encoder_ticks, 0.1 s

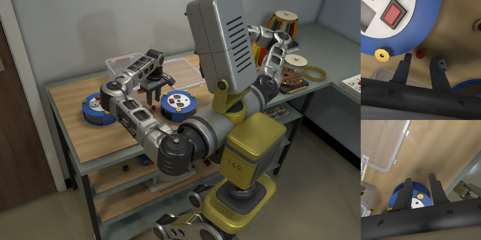R joints 116 70 -99 115 -75 101 108, 370 -310 985, 0 0 -100, -89 -45 0, 30. L joints 93 -1 -93 72 94 -88 -108, 450 -72 881, 0 1 -100, 2 100 1, 35. Torso joints 331. Base. Camera -312 642 1705, 48 -57 -66, -72 -69 7
3372,2848,923,3354,1192,3196,3280,30,3104,2035,990,2869,3112,1043,818,35,331,0,0,2048

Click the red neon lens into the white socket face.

3372,2847,923,3354,1192,3196,3280,30,3101,2035,988,2869,3109,1046,819,35,331,0,0,2048
